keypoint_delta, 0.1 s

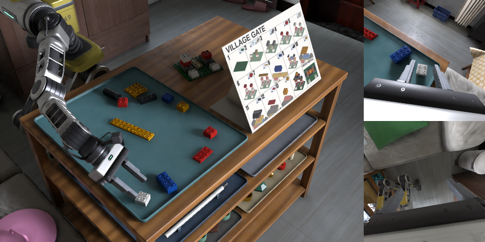R -1042 804 1526, 0 100 0, -70 0 71, 110. L -135 842 672, 71 64 -27, -37 1 -93, 46. Base. Camera 1691, -1 67 74, 100 2 0

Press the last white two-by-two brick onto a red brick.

R500500500 L508526498501500500500501500
